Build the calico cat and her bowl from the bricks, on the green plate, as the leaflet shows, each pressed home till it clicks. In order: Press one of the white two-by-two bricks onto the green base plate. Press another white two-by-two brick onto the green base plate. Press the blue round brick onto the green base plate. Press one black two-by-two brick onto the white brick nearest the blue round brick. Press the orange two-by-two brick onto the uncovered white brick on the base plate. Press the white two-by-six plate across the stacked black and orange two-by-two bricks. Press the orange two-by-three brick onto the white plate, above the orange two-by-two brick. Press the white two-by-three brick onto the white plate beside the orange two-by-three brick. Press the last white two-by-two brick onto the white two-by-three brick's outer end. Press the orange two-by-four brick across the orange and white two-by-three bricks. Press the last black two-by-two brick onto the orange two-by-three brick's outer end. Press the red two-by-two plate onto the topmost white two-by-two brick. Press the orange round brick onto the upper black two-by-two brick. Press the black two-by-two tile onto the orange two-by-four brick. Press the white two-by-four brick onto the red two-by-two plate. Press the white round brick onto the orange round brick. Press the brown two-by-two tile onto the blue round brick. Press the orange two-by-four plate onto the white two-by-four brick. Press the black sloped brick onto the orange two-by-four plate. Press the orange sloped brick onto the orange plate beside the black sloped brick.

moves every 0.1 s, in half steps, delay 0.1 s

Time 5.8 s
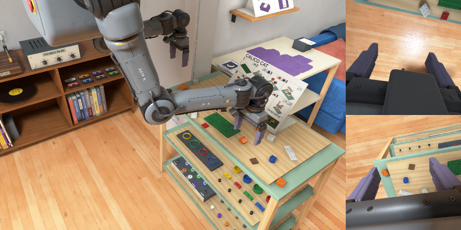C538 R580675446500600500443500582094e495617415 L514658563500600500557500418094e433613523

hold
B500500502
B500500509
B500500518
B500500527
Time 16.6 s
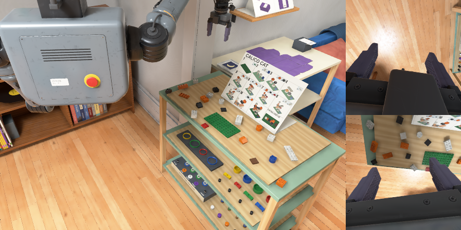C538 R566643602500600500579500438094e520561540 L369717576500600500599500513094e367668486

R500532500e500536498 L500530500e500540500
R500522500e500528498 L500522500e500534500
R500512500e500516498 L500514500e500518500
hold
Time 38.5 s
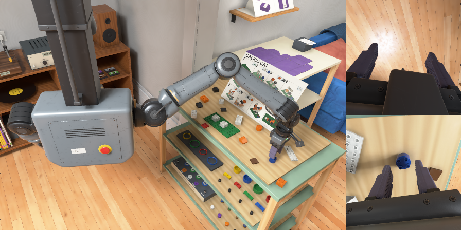C538 R627726471500600500426500432044e560625493 L369787576500600500599500513094e367742486

R500512500500494500500
R500526500500490500500
R500534500500492500500
R500532500
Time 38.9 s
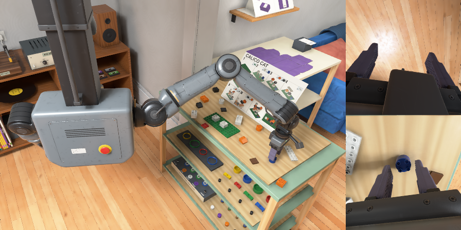C538 R627730471499600500430500429044e561627493 L369787576500600500599500513094e367742486

R498526500500498500500
R500518500
R500510500
hold
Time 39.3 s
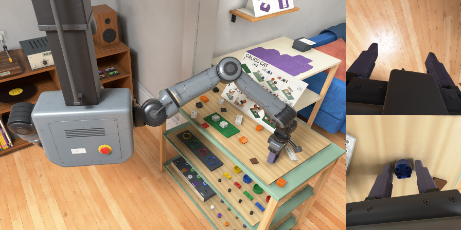C538 R627735471499600500431500428044e562630494 L369787576500600500599500513094e367742486

hold
R500500500500500500475
hold
hold
R500502500
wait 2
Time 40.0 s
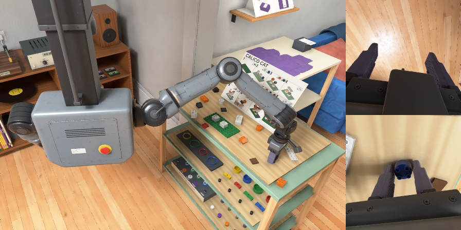C538 R627735471500600500431500428031e562631494 L369787576500600500599500513094e367742486

hold
R500500500
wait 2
R494480506
R487462517500502500500
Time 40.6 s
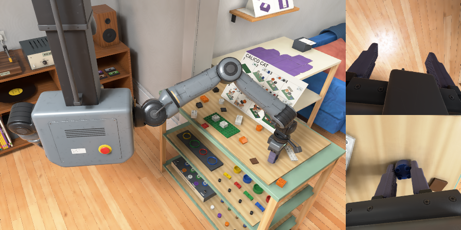C538 R627735471499600500431500428029e562631494 L369787576500600500599500513094e367742486

R469454540500504500500
R448456562500506500500
R433464581500508500500
R424474589500510502500
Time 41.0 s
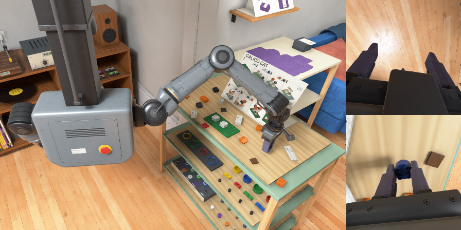C538 R618725482500600500428501431029e554622501 L369788576500600500599500513094e367742486

R420484592498510502500
R420492594500510500500
R422502594500510500500
R424512591500510502500
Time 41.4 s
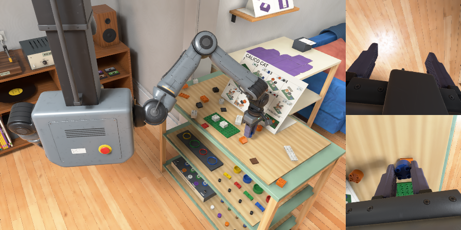C538 R601722502500600500423500437029e537613514 L369787576500600500599500513094e367742486

R437524574500508502500
R452534555500506500500
R472534532
R491528513
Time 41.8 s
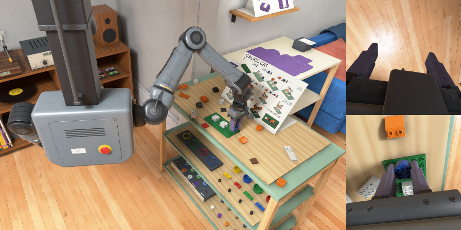C538 R588728517500600500419500441029e526612522 L369787576500600500599500513094e367742486

R498516502
hold
hold
hold
R500506500
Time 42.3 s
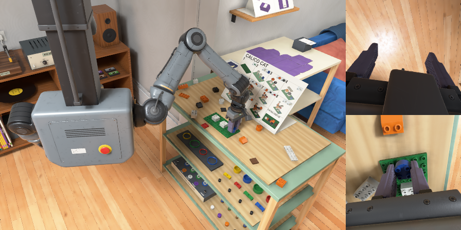C538 R587731518500600500419500441029e527614524 L369787576500600500599500513094e367742486

R500512500
R498512500
R498510500
R498510498
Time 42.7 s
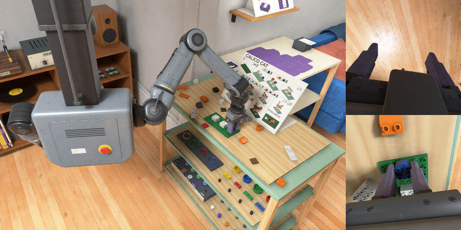C538 R587733518500600500419500441029e527615524 L369787576500600500599500513094e367742486

R496514498
R496516498
R494516496500502502500
R494518496
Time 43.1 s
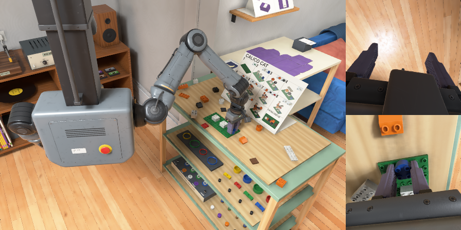C538 R587734518500600500419500441029e527615525 L369788576500600500599500513094e367742486

hold
hold
R496508498500500500514
R498500500
R500500500
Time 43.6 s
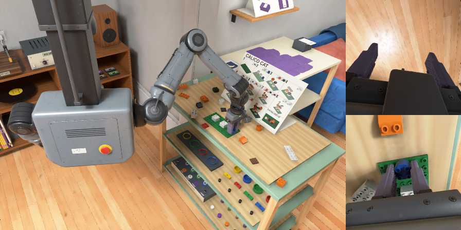C538 R587734518500600500419500441030e527615524 L369788576500600500599500513094e367742486

hold
hold
R500498500
hold
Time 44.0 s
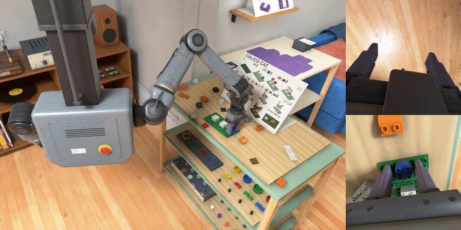C538 R587734518500600500419500441044e528615524 L369787576500600500599500513094e367742486

hold
hold
hold
R496482504500498502500
R489462513500492502500
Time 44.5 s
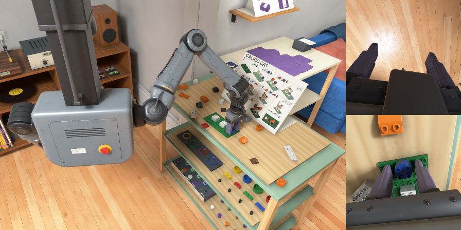C538 R586733518500600500419500441044e527615524 L369787576500600500599500513094e367742486

R470454534498476502500
R450454558496462504503
R433462577494452506500
R426472585494444506500
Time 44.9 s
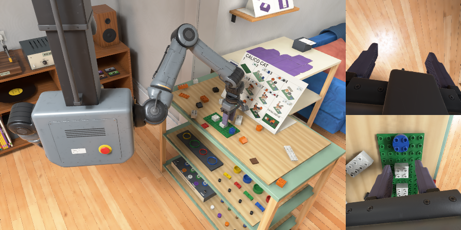C538 R578723528497600498434497425044e518610526 L369787576500600500599500513094e367742486

R424480585494442506500
R422486586492442505500
R422490588492442505500
R422494588492442505500
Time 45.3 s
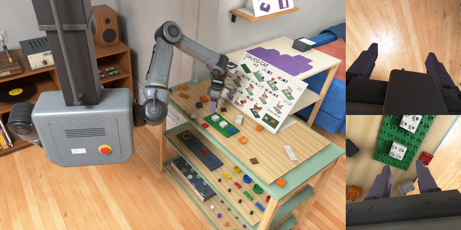C538 R561719547496599491473490404047e501611531 L369787576500600500599500513094e367742486

R422496588492442503500e441514516
R422498588492442501500
R424500587492442501500
R422502588492442499500
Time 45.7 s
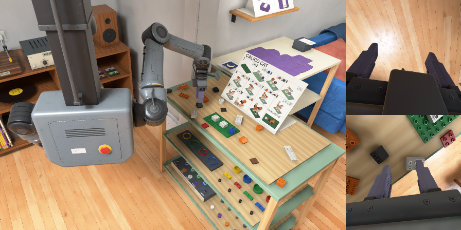C538 R543718566501599483518483403047e487614535 L369787576500600500599500513094e367742486

R422504588492442499500
R422506588492442499500
R424508587494442496500
R424510587494440494500
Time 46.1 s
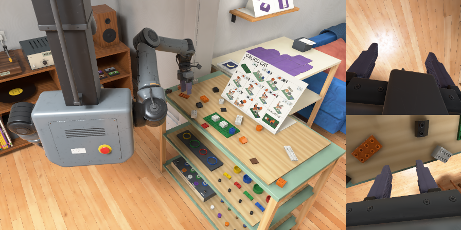C538 R526719586511597479558476422047e477622539 L369787576500600500599500513094e367742486

R422514588494442494500
R424518585496444496500
R437518572498450496500
R450520558498460496500
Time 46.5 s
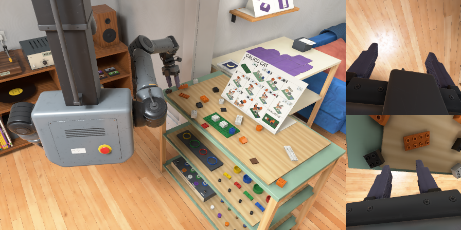C538 R508722605524596483585471456047e470632543 L369787576500600500599500513094e367742486

R467520538498474496500
R481518521500486498500
R493512509
hold
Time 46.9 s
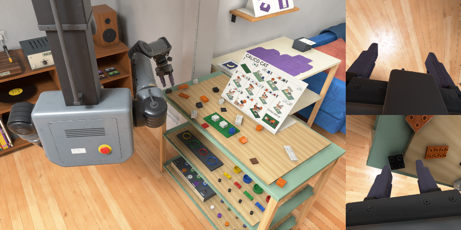C538 R502726612529595486591468472047e469639545 L369787576500600500599500513094e367742486

hold
hold
R498512502502500502500
R498526502504500502500
R498534500504500502500
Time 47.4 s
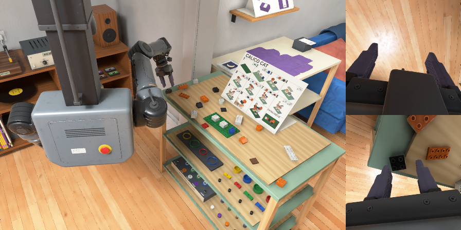C538 R502727612528595487591469472047e468640546 L369787576500600500599500513094e367742486

R498536498
R502528500
R504520500
R504510500
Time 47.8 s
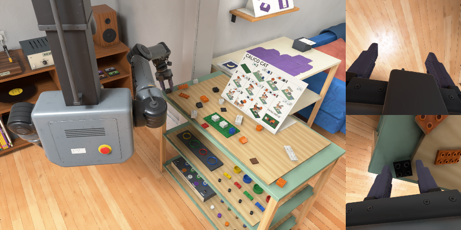C538 R501735612528595489591470471047e467644546 L369787576500600500599500513094e367742486

hold
hold
R500500500500500500472
hold
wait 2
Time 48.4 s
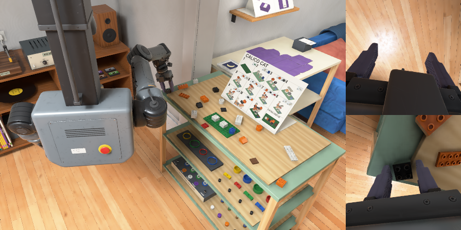C538 R502736612528595489591470471047e467645546 L369787576500600500599500513094e367742486

hold
hold
hold
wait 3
R502482496500502500500
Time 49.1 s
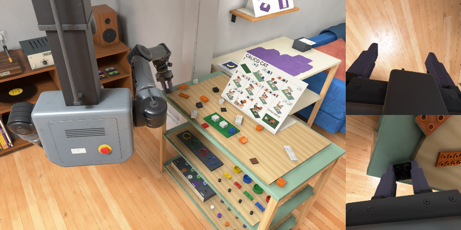C538 R502736612528595489591470471030e467645546 L369787576500600500599500513094e367742486

R509462489
R528448472504506502500
R549448449506512504500
R563454430506516506500
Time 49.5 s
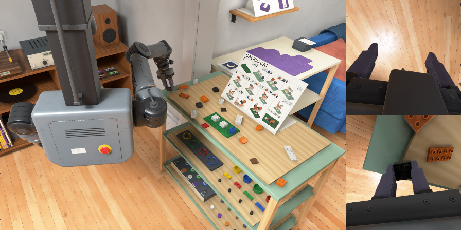C538 R505729609527596489590471468030e465639544 L369787576500600500599500513094e367742486

R573464419506518506500
R579474416508518505500e493462480
R579482416510518503500e501466484
R580486414510518503500e509474489
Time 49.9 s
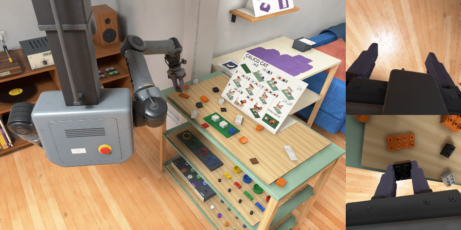C538 R521720592521597493587478455030e461629539 L369787576500600500599500513094e367742486

R580490414508518503500
R580494414510520503500
R578496414510518503500
R578498414510518503500
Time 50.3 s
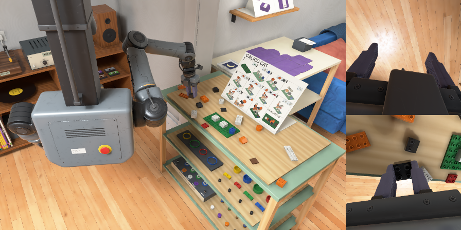C538 R539718573518598498579485441030e465624538 L369787576500600500599500513094e367742486

R578502414510518501500
R580504414510518501500e564484504
R580508414510518501500e576484503
R580512414510518501500
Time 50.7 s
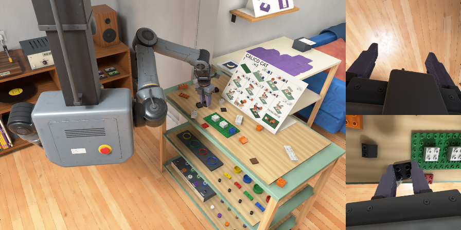C538 R556718554516599504571492430030e477621539 L369787576500600500599500513094e367742486

R577514419510516499500
R565518429510514499500
R550522444508512499500
R532522464504508500500
